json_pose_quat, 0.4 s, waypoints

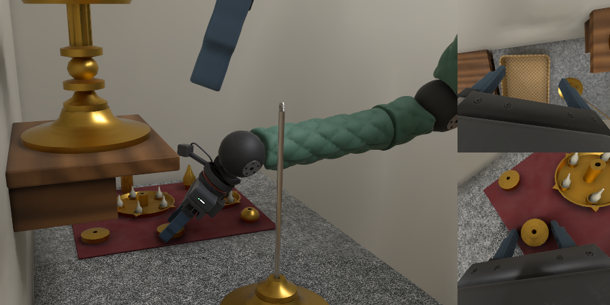R 788 -411 781, 64 -21 -74, -31 -95 0, 67. L 803 141 1155, 35 5 -93, -19 -97 -13, 110. Base. Camera 876 545 1205, -20 -94 -27, -98 21 0
{"right": {"position": [0.788, -0.411, 0.781], "rotation": [0.057, 0.921, -0.147, 0.355], "gripper": 0.067}, "left": {"position": [0.803, 0.141, 1.155], "rotation": [0.046, -0.978, 0.105, -0.175], "gripper": 0.110}, "base": [0.000, 0.000, 0.000]}

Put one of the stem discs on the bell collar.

{"right": {"position": [0.789, -0.411, 0.781], "gripper": 0.032}}
